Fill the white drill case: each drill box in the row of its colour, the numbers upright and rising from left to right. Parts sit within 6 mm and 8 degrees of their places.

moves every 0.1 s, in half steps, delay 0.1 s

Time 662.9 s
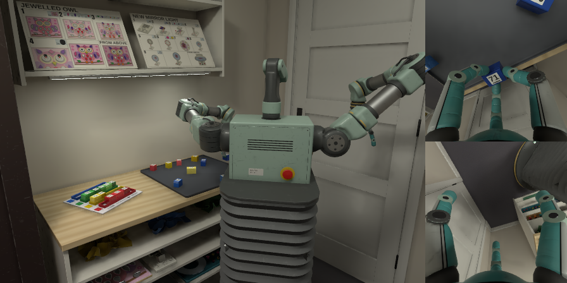C515 R655588573500600500402500520142t500418647i571541647m429541647e671507508 L515626659499600501437499577028t500521646i520489646m481490646e466555612

L327480420498538499500
L322486417498538499500
L322490417500540500500t500495498i491504496m510504496e363498386
L323492415500540500500t500494498i490505496m511505496
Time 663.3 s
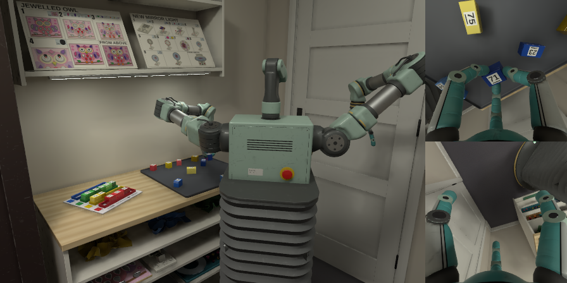C515 R654588573500600500402500520142t500418647i571541647m429541647e671507508 L485623646500600501456500590028t500521646i520489646m481490646e437552595

L323494415499540502500t500493497i489505495
L323496415499540502500m512505495
L325498416499540502500i488505495
L325498416499540502500
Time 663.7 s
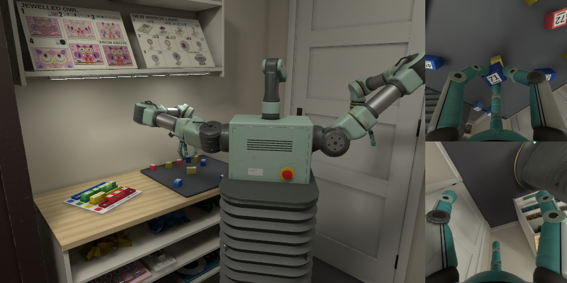C515 R654588573500600500402500520142t500418647i571541647m429541647e671507508 L461622635500600501473499596028t500521646i520489646m481490646e423554579

L323498415499540502500
L322500417499540502500
L322500417499540502500
L322502417499540502500
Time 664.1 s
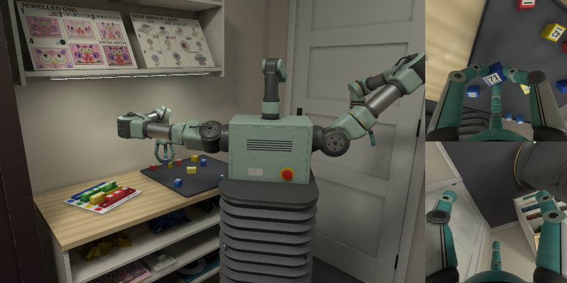C515 R654588573500600500402500520142t500418647i571541647m429541647e671507508 L433622623500600501494499600028t500521646i520489646m481489646e411564558

L323502415499540502500
L323502415500540503500
L322502414500538503500
L320504416500538503500
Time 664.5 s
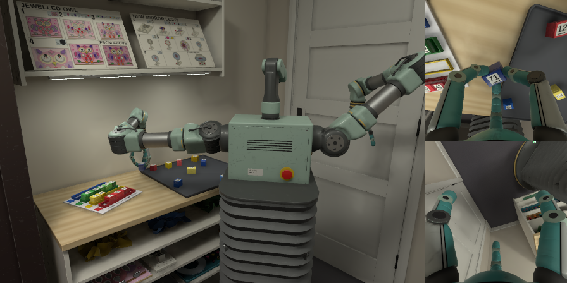C515 R654588573500600500402500520142t500418647i571541647m429541647e671507508 L402623609501600501518499598028t500521646i520489646m481489646e407577540

L322506417500538503500
L336508422500536503500e497498480
L354508431500532503500
L384510447499526504500
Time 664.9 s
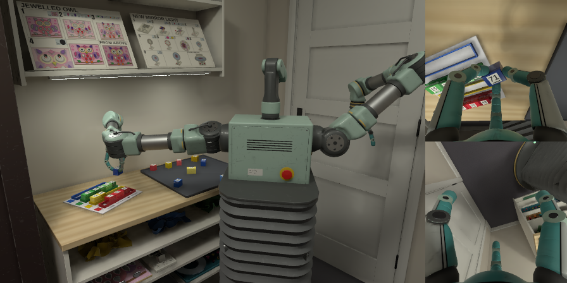C515 R654588573500600500402500520142t500418647i571541647m429541647e671507508 L376625598501600502537498593028t500521646i520489646m481489646e406577534

L415510460499520504500
L445508476
L468504486499508502500
hold
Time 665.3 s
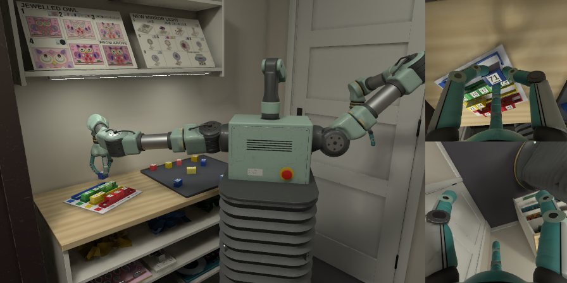C515 R654588573500600500402500520142t500418647i571541647m429541647e671507508 L365627593500600501544499590028t500521646i520489646m481489646e406576535

L494500495
hold
hold
hold
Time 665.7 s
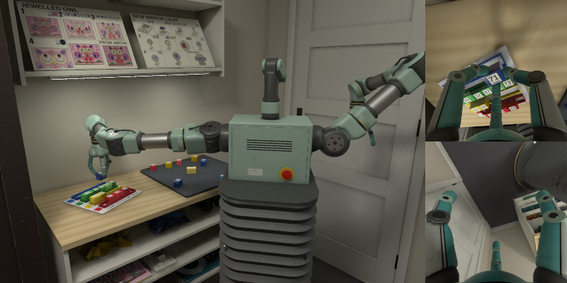C515 R654588573500600500402500520142t500418647i571541647m429541647e671507508 L364628592500600501546499589028t500521646i520489646m481489646e406576536

hold
L502496497502500501500
L501502498500500500500
L501514498497500500500
L503526500494500501500
L503532500496498499500
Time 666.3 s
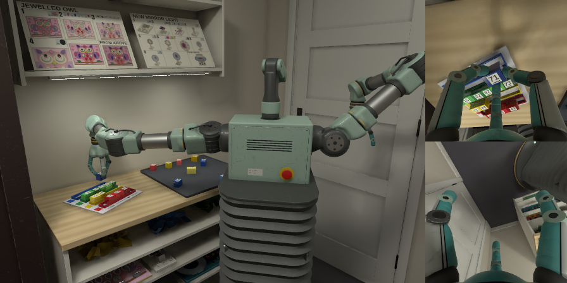C515 R654588573500600500402500520142t500418647i571541647m429541647e671507508 L364629592500600500546500589028t500521646i520489646m481489646e406576536

L503534500
L503532500t500494498m513505494
L503526500500500500500
L502520501
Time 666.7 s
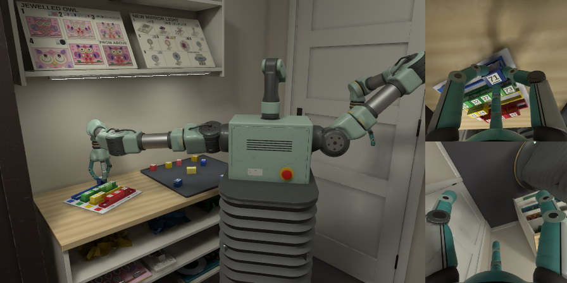C515 R654588573500600500402500520142t500418647i571541647m429541647e671507508 L364634593501600498545501589028t500521646i520489646m481489646e406576537

L502514501
Lt500497499i492502497m509503496
L501502498
Lm510503496
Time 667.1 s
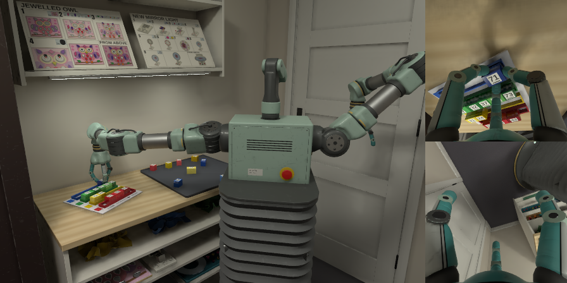C515 R654588573500600500402500520142t500418647i571541647m429541647e671507508 L364638593501600498545502589028t500521646i520489646m481489646e406577538

Lt500496499i491503497m511504496
Li492503497m510504496
hold
Li490503496m511504495
Lt500495498i489504496m512505495
Lt500497499i495502498m506502498
Lt500501500i500500501m500500501
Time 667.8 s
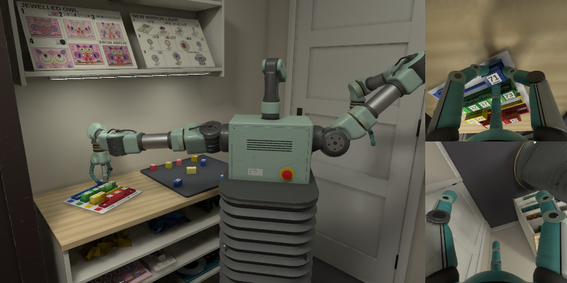C515 R654588573500600500402500520142t500418647i571541647m429541647e671507508 L364638593501600498545501589028t500521646i520489646m481489646e406577538

L501496498t500502500i501499500m499499500
L501494498t500503500i503498500m498499500
L501484498t500504500i503498499m497498499
L501464498t500503500i503498500e499498504
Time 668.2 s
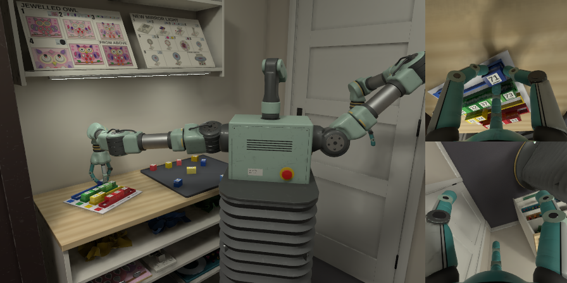C515 R654588573500600500402500520142t500418647i571541647m429541647e671507508 L364638593501600498545502589033t500524646i522488646m478488646e406577538

L522450501500498500500t500506500i504498500m495497500
L558446504500490500500
L602454508500484500500
L644464512500476500500i501499500
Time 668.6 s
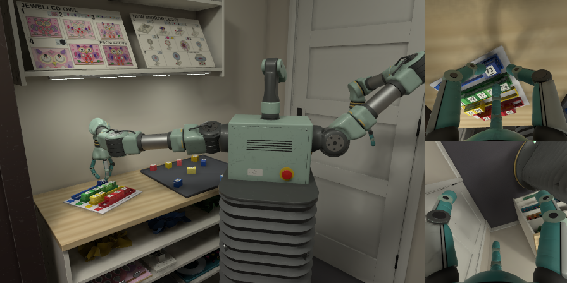C515 R654588573500600500402500520142t500418647i571541647m429541647e671507508 L371631594500600498542501591044t500530646i526485646m474486646e406577534

L672474516502472501500m499499500
L687480515500468500500
L693486514500466500500e502520494
L696490514501466498500e503520512
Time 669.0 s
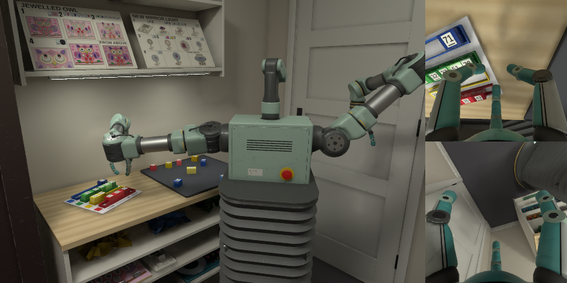C515 R654588573500600500402500520142t500418647i571541647m429541647e671507508 L398627597499600499527502596045t500530646i527485646m473485646e406580529

L696492517501466498500e503516530
L696494517501466498500e502506547
L696494517501466498500e502484567
L696496517501466498500e503456585
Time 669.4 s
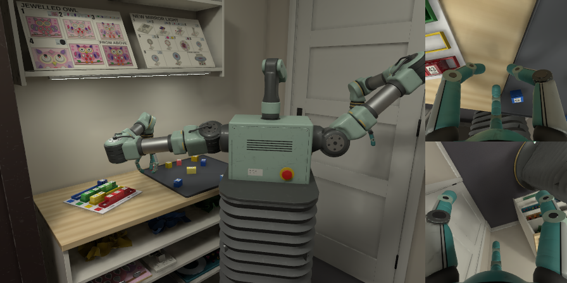C515 R654588573500600500402500520142t500418647i571541647m429541647e671507508 L427627599499600499509501600045t500530646i527485646m473485646e406581534

L696496517501468498500e510430606
L695498515500468497500e521410627
L697500515501466496500e535400648
L696502514501466496500e559404666
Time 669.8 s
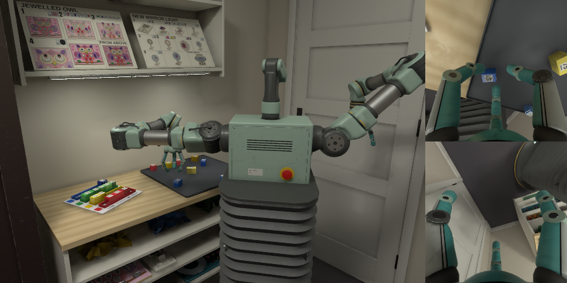C515 R654588573500600500402500520142t500418647i571541647m429541647e671507508 L457626602498600500492500600045t500530646i527485646m473485646e409569552

L697506515501466496500e581414678
L700510515501466496500e606430687
L691514513501468496500e621450678
L676514511500470497500e627466660
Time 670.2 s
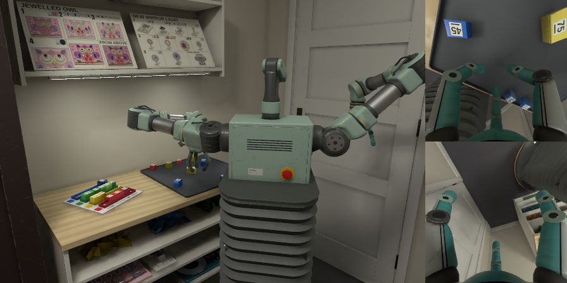C515 R654588573500600500402500520142t500418647i571541647m429541647e671507508 L483627605498600501477499597045t500530646i527485646m473485646e418559573

L647514509500476497500
L614516506500480497500
L579514505
L546512502500492497500
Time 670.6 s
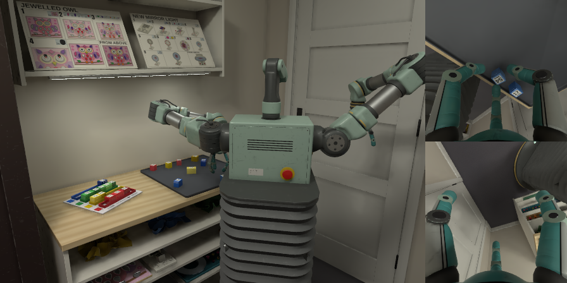C515 R655588573500600500402500520142t500418647i571541647m429541647e671507508 L506630606498600500464499593045t500530646i527485646m473485646e439555597

L524508501
hold
hold
L501500498
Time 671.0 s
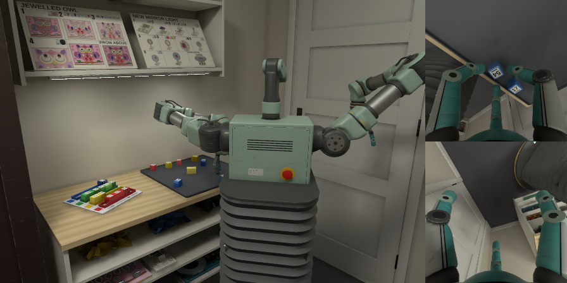C515 R654588573500600500402500520142t500418647i571541647m429541647e671507508 L509631607499600500462500593045t500530646i527485646m473485646e442555599

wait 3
L504504501501496498500
L509510504501492498500
L509518504
L508522503500494500500
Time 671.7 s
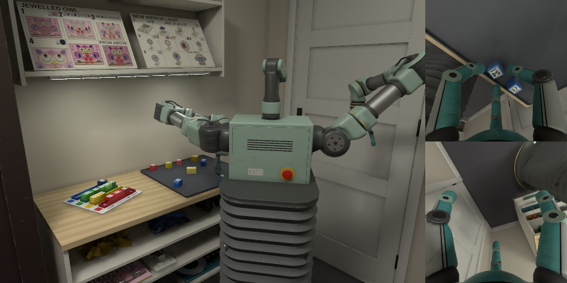C515 R654588573500600500402500520142t500418647i571541647m429541647e671507508 L510633607500600500460500592045t500530646i527485646m473485646e443557600

L503528500
L501530498t500497500i497502500m503501500
L498526499t500489500i490506500m510505500
L498518499
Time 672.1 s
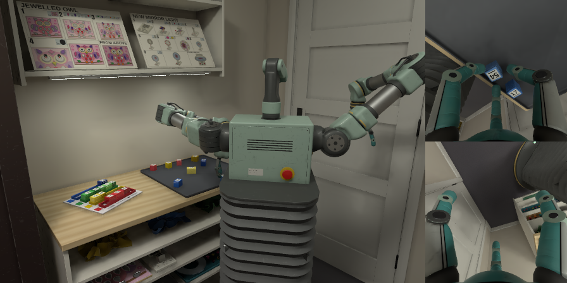C515 R654588573500600500402500520142t500418647i571541647m429541647e671507508 L511637608500600500458500591043t500529646i525485646m474485646e444560601

L498510499t500489500i490506500m510506500
Lt500501500i498500499m501501499
Lt500500499i495502497m505502497
Lt500497497i491504495m509504495
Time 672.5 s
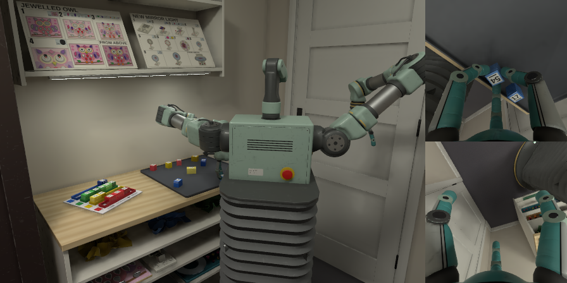C515 R654588573500600500402500520142t500418647i571541647m429541647e671507508 L511639608500600500458500591026t500518646i520490647m479489647e444560601

Lt500494497i489505495m510505495
Lt500496498m510504496
Li490503496
hold
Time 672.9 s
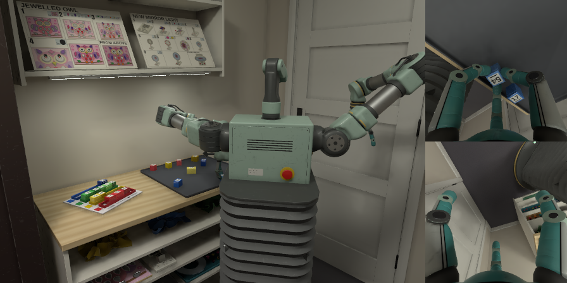C515 R654588573500600500402500520142t500418647i571541647m429541647e671507508 L511639608500600500458500591025t500518644i519492646m480491645e444561601

L500494497
L500476497
L497454498m510503496
L485428496500494500500
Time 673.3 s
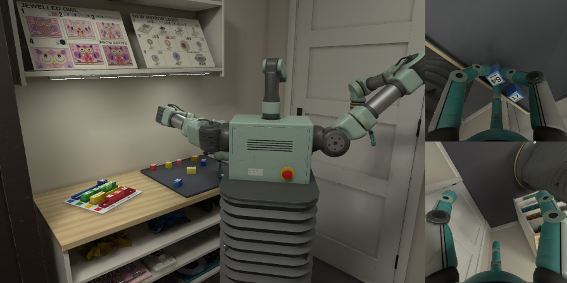C515 R654588573500600500402500520142t500418647i571541647m429541647e671507508 L511637608500600500458500591025t500518644i519492646m480491645e444559601

L463414492500484500500
L417424484500464500500e421466425
L370444476500446500500
L333468468500430500500
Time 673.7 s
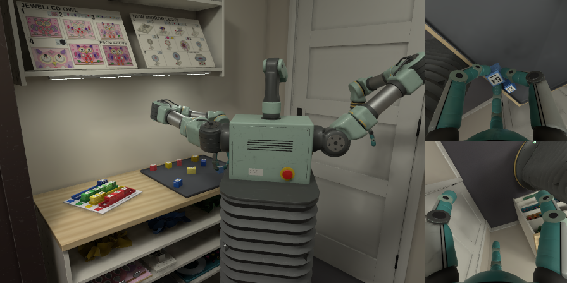C515 R655588573500600500402500520142t500418647i571541647m429541647e671507508 L501625606500600501446499584024t500518644i519492646m480491645e433554592

L317480466500424500500
L313488465500420500500m510502496
L313492465500420500500
L313494465499420502500
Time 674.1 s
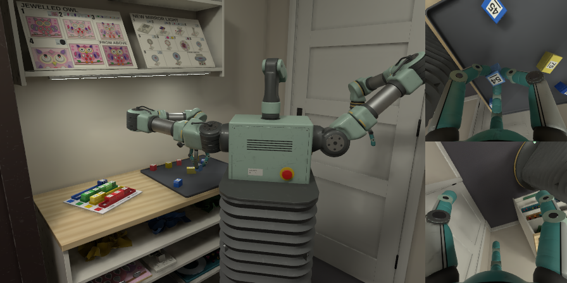C515 R654588573500600500402500520142t500418647i571541647m429541647e671507508 L473623602501600501416500555024t500518644i519492646m480490645e413563564

L311496464499420502500
L310498465499418502500e470584349
L308498464499418502500i489502496
L310500465499418502500
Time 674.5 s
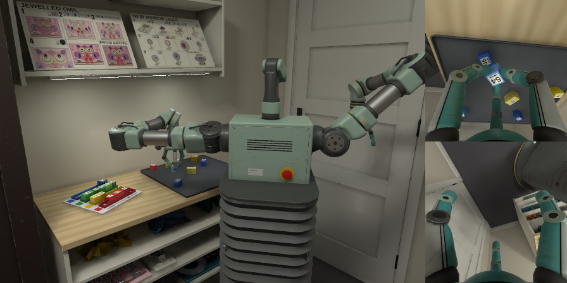C515 R654588573500600500402500520142t500418647i571541647m429541647e671507508 L444622597501600501401501515024t500518644i519492646m480490645e406576539

L310500463499418502500t500498499
L308502464498418503500
L308502464498418503500
L308502464498420503500
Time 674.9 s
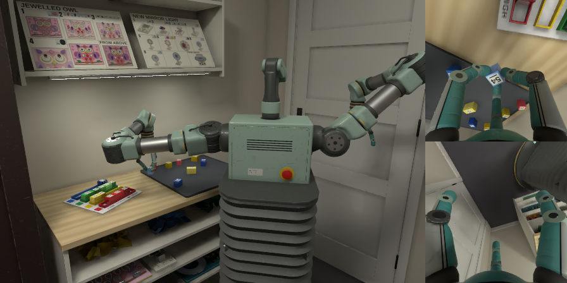C515 R654588573500600500402500520142t500418647i571541647m429541647e671507508 L419623593501600500403501477025t500518644i519492646m480490645e406580527

L308504464499420504500e499482474
L308506464499420504500
L310508465499420504500
L325510469500426503500
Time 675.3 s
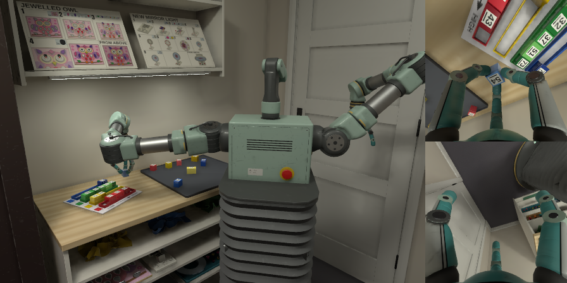C515 R654588573500600500402500520142t500418647i571541647m429541647e671507508 L389624588501600500421501439025t500518644i519492646m480490645e406578521

L345510472500434503500
L377512476499448504500
L409512481499460504500
L443510489499474504500
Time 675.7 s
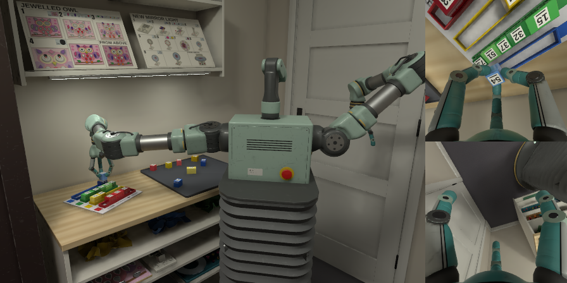C515 R654588573500600500402500520142t500418647i571541647m429541647e671507508 L366627584501600500446501416025t500518644i519492646m480490645e406576526

L466506494
L484502498e501504511
L492500497e500510510
Le500510507
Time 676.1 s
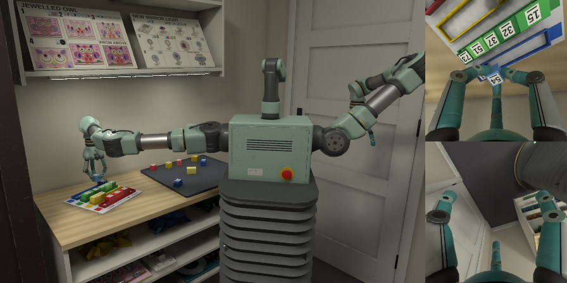C515 R654588573500600500402500520142t500418647i571541647m429541647e671507508 L360628583500600500453500412025t500518644i519492646m480490645e406576530

hold
L501498498
hold
hold
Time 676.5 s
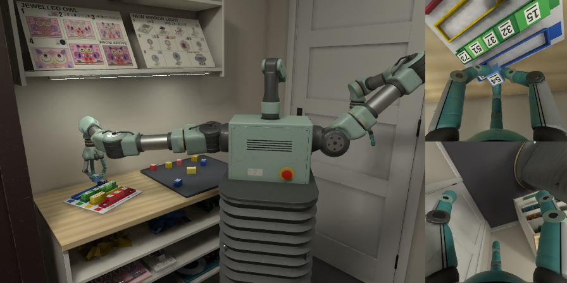C515 R654588573500600500402500520142t500418647i571541647m429541647e671507508 L360628584500600500453499412025t500518644i519492646m480490645e406576531

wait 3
L504496498m511502496
hold
L504494498
Li489502495
hold
